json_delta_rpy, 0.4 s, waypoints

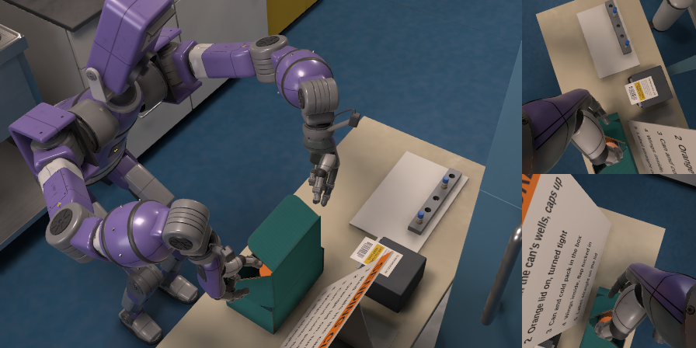R 667 -213 225, 29 74 -61, -10 -61 -79, 30, tips 15 15 124, 15 78 125, 6 43 74, -10 41 66. L 671 30 226, 28 -75 -61, 9 -61 79, 30, tips 15 -16 125, 15 -78 125, 6 -44 75, -10 -40 66. Base. Camera 1150 -732 1275, -44 52 -73, 80 59 -6

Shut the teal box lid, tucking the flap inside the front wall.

{"right": {"position": {"x": 4.7, "y": 29.8, "z": -6.9}, "grip": 0.32, "thumb": {"thumb_x": 0.1, "thumb_y": 0.1, "thumb_z": 0.0}, "index": {"index_x": 0.1, "index_y": -0.4, "index_z": 0.1}, "middle": {"middle_x": 0.0, "middle_y": 0.0, "middle_z": 0.1}, "ring": {"ring_x": 0.0, "ring_y": 0.0, "ring_z": 0.1}}, "left": {"position": {"x": 2.3, "y": -31.2, "z": -8.1}, "rotation": {"roll": 0.2, "pitch": 0.4, "yaw": 0.8}, "thumb": {"thumb_x": 0.1, "thumb_y": -0.1, "thumb_z": 0.0}, "index": {"index_x": -0.3, "index_y": 0.0, "index_z": -0.1}, "middle": {"middle_x": 0.1, "middle_y": 0.0, "middle_z": 0.3}, "ring": {"ring_x": 0.0, "ring_y": 0.0, "ring_z": 0.1}}, "base": {"forward": 0.0, "left": 0.1, "turn_left": 0.0}}
